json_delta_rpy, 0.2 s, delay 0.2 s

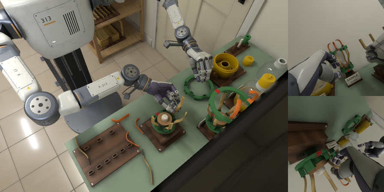R 612 189 129, 100 -2 -8, -2 88 -47, 17, tips 15 31 124, 24 63 125, 6 63 125, -10 41 64, -21 39 57. L 578 361 152, 71 -29 -65, -66 6 -75, 16, tips 15 -31 124, 24 -63 126, 6 -62 125, -10 -40 66, -21 -39 60. Base. Camera 836 -132 812, -43 32 -85, 60 80 0

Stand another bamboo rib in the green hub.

{"right": {"position": {"x": -8.9, "y": 0.1, "z": 5.7}, "little": {"little_x": -0.3, "little_y": -0.1, "little_z": 1.0}}}
